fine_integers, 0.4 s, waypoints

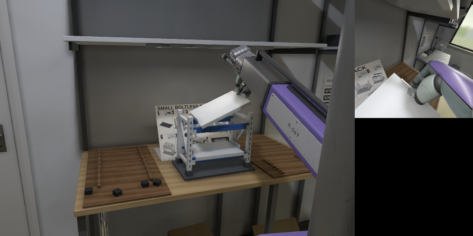R 802 -17 374, 42 14 -90, 45 -89 7, 0, tips 15 41 122, 19 54 121, 1 52 122, -12 49 118, -28 53 107. Base. Camera -302 411 544, 96 -12 -25, -12 -99 1
80225,-1681,37448,-29362,-7295,-7089,0,1534,4057,12174,1862,5351,12053,140,5221,12223,-1170,4886,11784,-2790,5343,10694,0,0,0

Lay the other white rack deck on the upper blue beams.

83031,-871,36438,-29079,-7622,-6712,17,2181,8103,9279,2037,4060,11575,525,4218,11772,-1121,4556,11639,-2794,5370,10719,-16,18,0
